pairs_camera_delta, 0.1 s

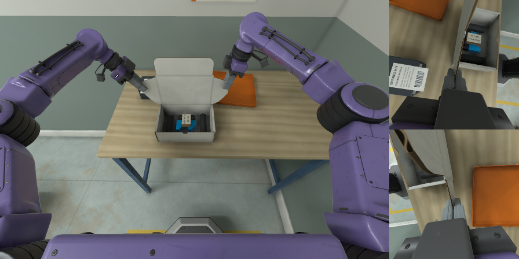R 131 -183 638, -21 57 80, 0 -81 58, 6. L -213 -177 648, 57 48 66, 0 81 -58, 6. Base. Head 0 54. Camera 602, 0 -58 -81

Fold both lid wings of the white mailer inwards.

R: position x=+0 y=+1 z=-2 rotation rx=+0.0 ry=+0.9 rz=+1.2 grip=-2 | L: position x=+1 y=+2 z=-1 rotation rx=+0.0 ry=-0.9 rz=-1.2 grip=-2 | base forward=+0 left=+0 turn_left=+0.0
